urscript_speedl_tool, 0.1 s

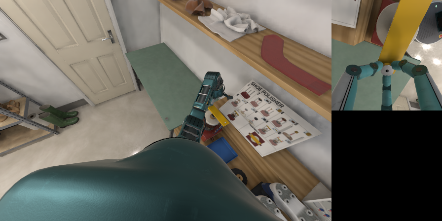R 302 629 447, 0 100 -1, -95 0 -32, 21, tips 0 -18 152, 17 10 152, -16 9 152. Camera 929, 0 86 51, 100 0 0

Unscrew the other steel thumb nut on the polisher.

speedl(in_tool([-0.002, 0.000, -0.011, 0.01, -0.01, -1.59]), a=5)
rq_move(245)
set_thumb([0.000, 0.000, 0.000])
set_index([0.000, 0.000, 0.000])
set_middle([0.000, 0.000, 0.000])
